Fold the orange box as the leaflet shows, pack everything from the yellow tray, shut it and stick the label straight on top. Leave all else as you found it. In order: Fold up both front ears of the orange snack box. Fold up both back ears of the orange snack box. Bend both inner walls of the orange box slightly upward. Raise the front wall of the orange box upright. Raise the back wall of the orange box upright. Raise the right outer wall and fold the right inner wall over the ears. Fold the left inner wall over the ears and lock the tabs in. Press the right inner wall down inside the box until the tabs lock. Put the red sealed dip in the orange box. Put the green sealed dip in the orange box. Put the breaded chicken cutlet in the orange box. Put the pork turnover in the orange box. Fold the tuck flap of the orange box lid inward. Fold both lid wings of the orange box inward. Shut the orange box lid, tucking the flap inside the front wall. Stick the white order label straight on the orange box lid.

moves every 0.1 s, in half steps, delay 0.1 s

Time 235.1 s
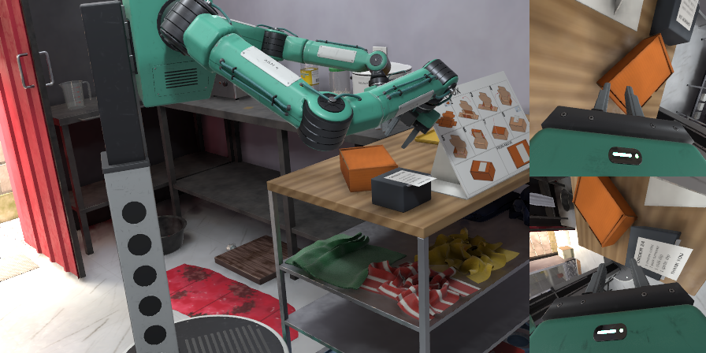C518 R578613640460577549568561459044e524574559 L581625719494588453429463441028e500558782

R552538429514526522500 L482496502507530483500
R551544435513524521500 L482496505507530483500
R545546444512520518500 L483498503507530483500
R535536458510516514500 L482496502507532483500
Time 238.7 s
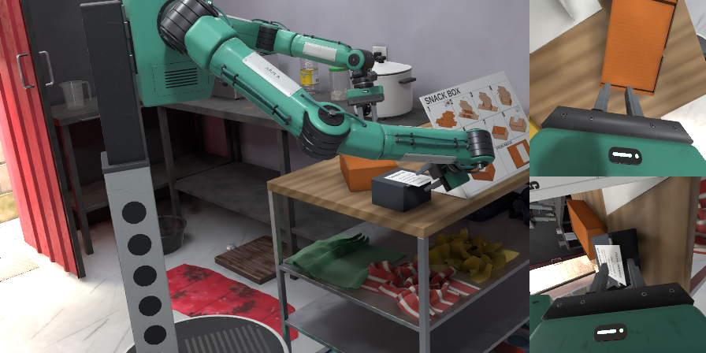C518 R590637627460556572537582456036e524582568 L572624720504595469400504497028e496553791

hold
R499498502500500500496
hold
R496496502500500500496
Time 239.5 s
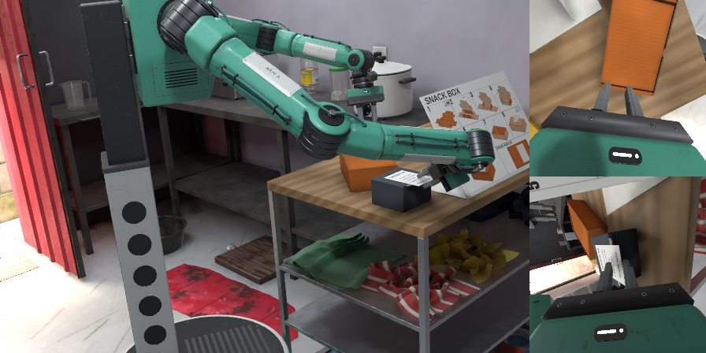C518 R590638627460556573536582456020e524582568 L572624720504595469400504497028e496553791

R496496502
R496496502500500500496
hold
R497498501500500500497
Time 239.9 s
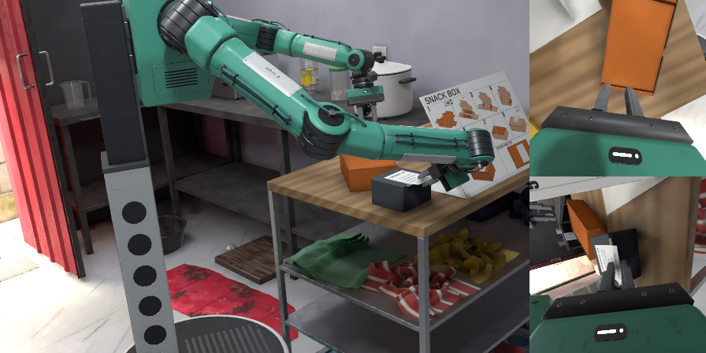C518 R590637627460557572536582456012e524582568 L572624720504595469400504497028e496553791

hold
R497498501500500500497
hold
R497498501
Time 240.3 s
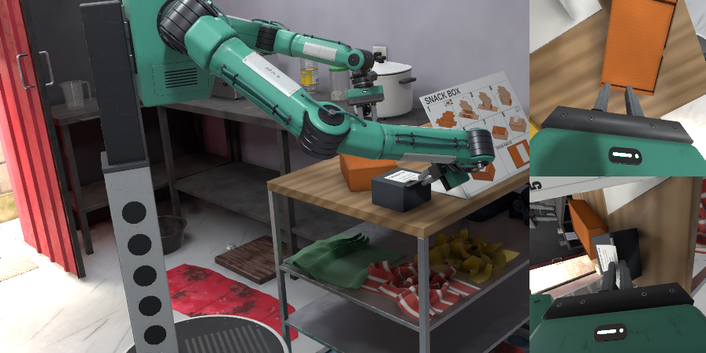C518 R590636627460556573536583457006e524582568 L571624720504595469400504497028e496553791

R496484502
R495470504498500496497
R494462506
R495456504
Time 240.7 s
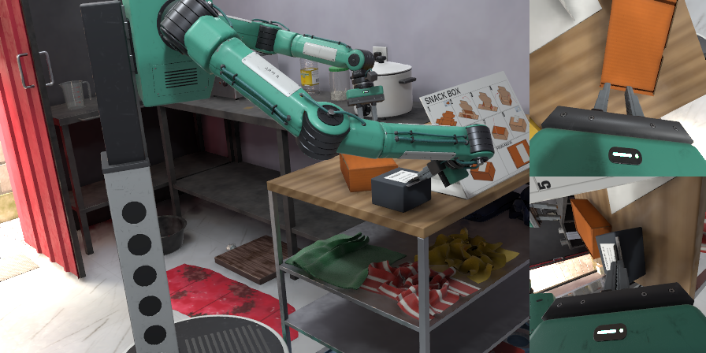C518 R589634628460556572536582456000e523581566 L572624720504595469400504497028e496553791

R492450509500500500500
R491442511
R489438509
R487438515500504500500
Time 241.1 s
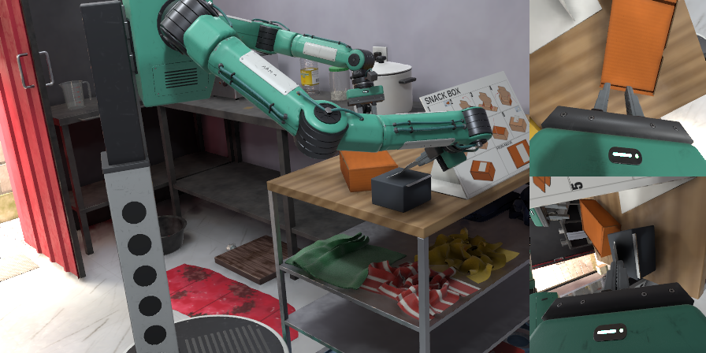C518 R589623629460557572537582456000e522579562 L572624720504595469400504497028e496553791

R485442526500512500500e488490475
R478456540500522500500e475496469
R473472552500532500500e465506467
R470482559503538499500
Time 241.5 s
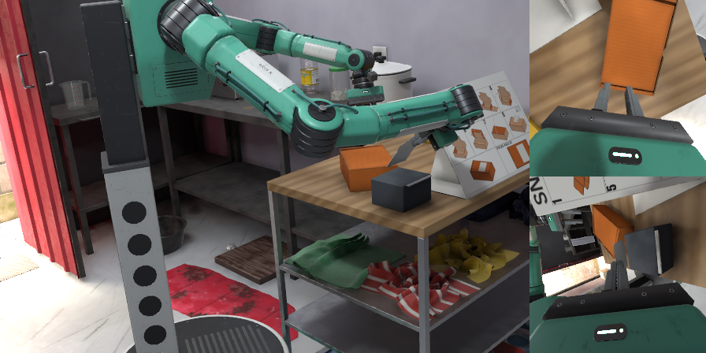C518 R586612634467557575533582452000e518577555 L572624720504595469400504497028e496553791

R469486561503538499500
R469486561500538500500
R469486561500538500500 L499498502
R469488561501538498500
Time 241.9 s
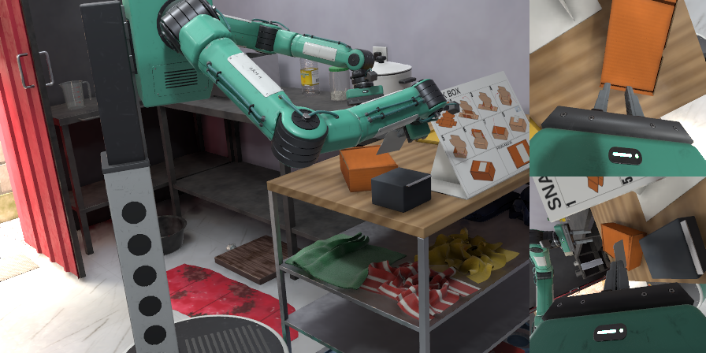C518 R579609647490557581518582445000e509579548 L571624720504595469400504497028e496553791

R470490559501538498500
R472492560502538501500
R472496560502538501500
R476496554501538498500
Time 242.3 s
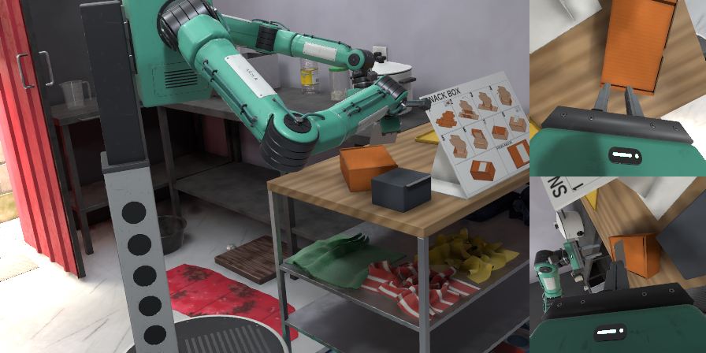C518 R573607660513557581502582442000e505580545 L572624720504595469400504497028e496553791

R483498539501538498500
R488500528502538501500
R491502525502538501500
R492502526500540500500
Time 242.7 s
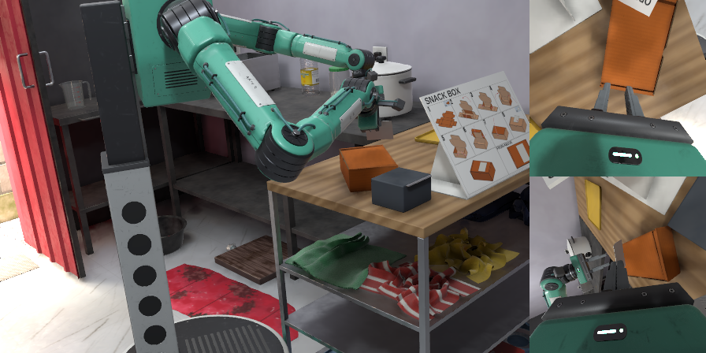C518 R569607670538556573483582445000e499591552 L572624720504595469400504497028e496553791

R492502523498540499500
R492504523498540499500
R492504523500538500500
R492504523500538500500
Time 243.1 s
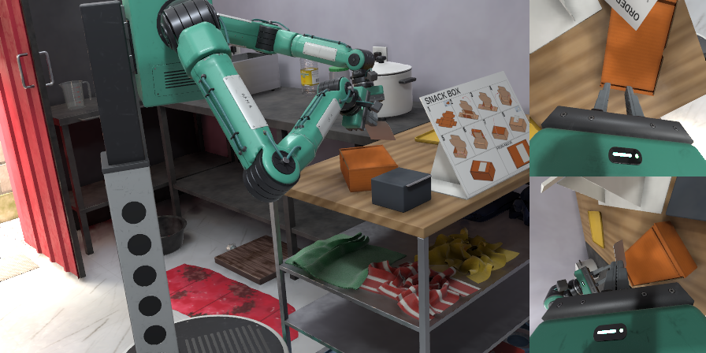C518 R567608674555557561470582451000e493603563 L572624720504595469400504497028e496553791

R491506520500540500500
R490506522499540497500e463546591
R490508522499538497500
R490506522500538500500
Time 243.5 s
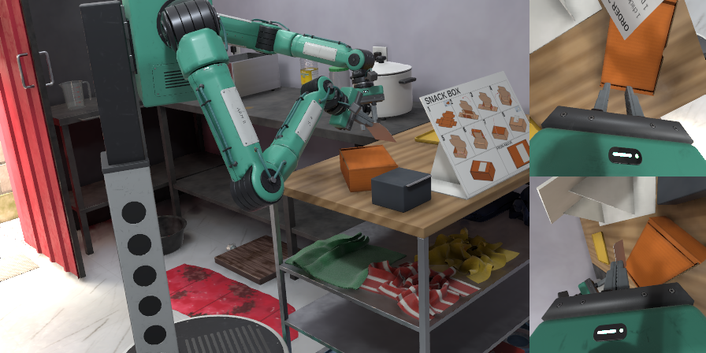C518 R566610679570557543457582462000e484615582 L572624720504595469400504497028e496553791

R488508521500538500500
R488506521498538499500e473522590
R487506520498538499500e478514586
R487506520500538500500e479508585
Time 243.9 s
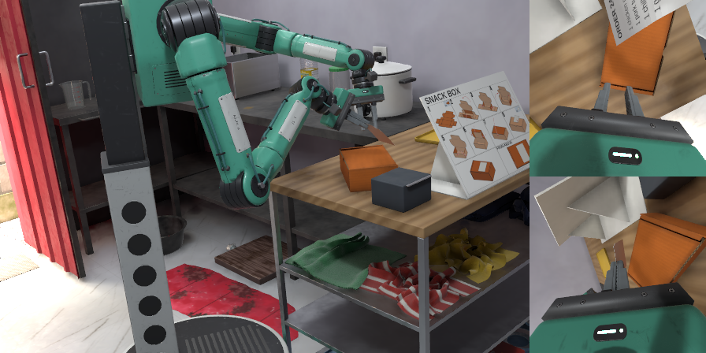C518 R564612684580557521448582476000e476622602 L572624720504595469400504497028e496553791

R487506520500538500500e479504585
R487506520500538500500e483500583
R487506520500538500500e487496580
R488504514500530500500
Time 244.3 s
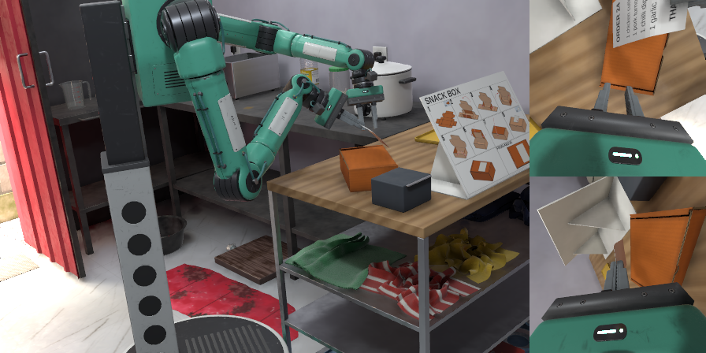C518 R561613689582557494443582493000e470622624 L572624720504595469400504497028e496553791

hold
hold
R499500497
hold
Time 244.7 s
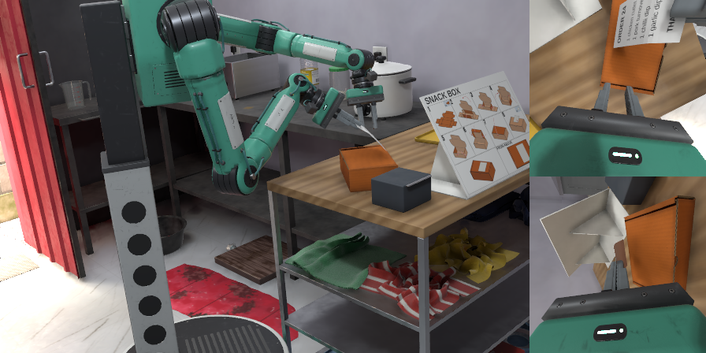C518 R560614691581557486442582499000e469622628 L572624720504595469400504497028e496553791

R501510496501502498500
R506528492501504498500
R507536490500504500500 L497498486
R502532494 L497500462
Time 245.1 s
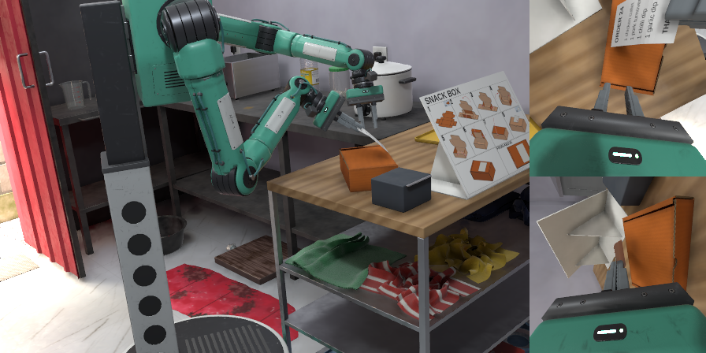C518 R561617690581557485443582500000e469622627 L572624720504595469400504497028e496553791

R492532497 L497502436
R482538498e490504483 L497504418
R478540497 L496504408
R479540498 L495502403e534504439
